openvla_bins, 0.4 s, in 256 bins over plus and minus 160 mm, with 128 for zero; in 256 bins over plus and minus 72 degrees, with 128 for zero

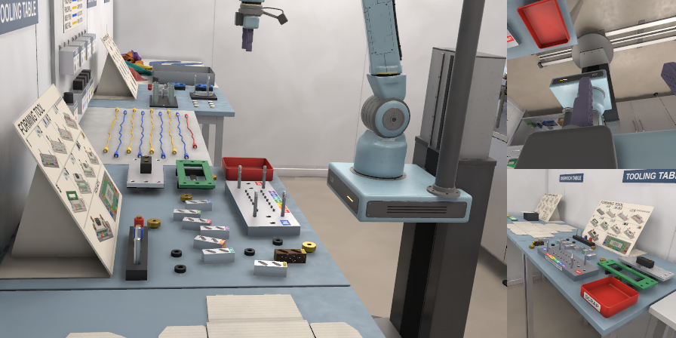R -14 -350 1735, -7 96 27, -16 -28 95, 72. Base. Camera 480, 7 -96 -27

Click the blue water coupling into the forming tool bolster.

128 128 128 128 128 128 255 128 177 128
